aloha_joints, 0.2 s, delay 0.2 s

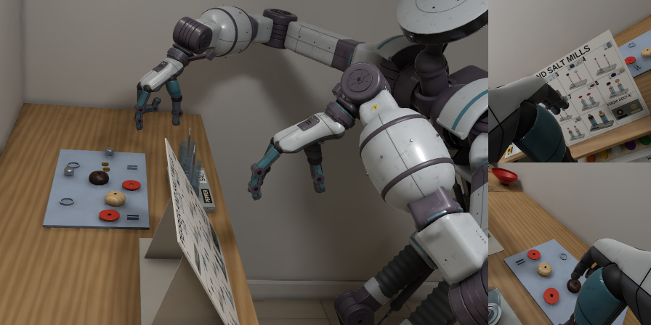R joints 122 69 -89 111 82 -57 31, 732 -295 186, -4 15 -99, 96 28 0, 60, tips 21 3 153, 21 111 154, 9 54 93. L joints 89 55 -36 140 62 -108 62, 563 210 251, 0 0 -100, -100 0 0, 119, tips 22 14 152, 30 -130 154, 6 -130 154. Torso joints 412. Base. Camera 1065 1231 809, -33 -85 -42, -94 30 13
[1.550, 0.967, -0.626, 2.437, 1.086, -1.889, 1.089, 1.00, 0.022, 0.014, 0.152, 0.030, -0.130, 0.154, 0.006, -0.130, 0.154, 2.133, 1.203, -1.546, 1.929, 1.434, -0.995, 0.546, 0.50, 0.021, 0.003, 0.153, 0.021, 0.111, 0.154, 0.009, 0.054, 0.093, 0.412, 0.000, 0.000, 0.000]

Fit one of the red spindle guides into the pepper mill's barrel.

[1.549, 0.968, -0.625, 2.436, 1.087, -1.887, 1.089, 1.00, 0.022, 0.014, 0.152, 0.030, -0.130, 0.154, 0.006, -0.130, 0.154, 2.048, 1.094, -1.575, 1.769, 1.389, -0.910, 0.334, 0.43, 0.022, 0.008, 0.153, 0.021, 0.107, 0.154, 0.009, 0.054, 0.092, 0.412, 0.000, 0.000, 0.000]
